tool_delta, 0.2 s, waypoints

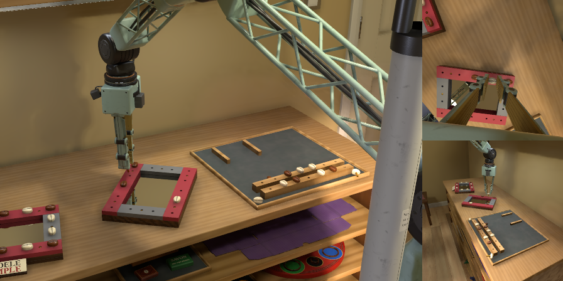R -242 813 1572, 0 100 0, 15 0 99, 25. Camera 1681, 0 43 90, 100 -1 0

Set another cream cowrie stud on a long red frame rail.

R498501501507501502497
